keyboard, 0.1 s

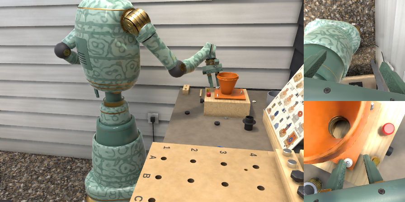R 353 546 1499, 16 95 -28, -91 3 -40, 37. L -361 666 1745, 10 99 -5, 55 -1 84, 110. Base. Camera 1395, -1 39 92, 100 4 0

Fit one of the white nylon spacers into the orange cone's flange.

R> d1 x1
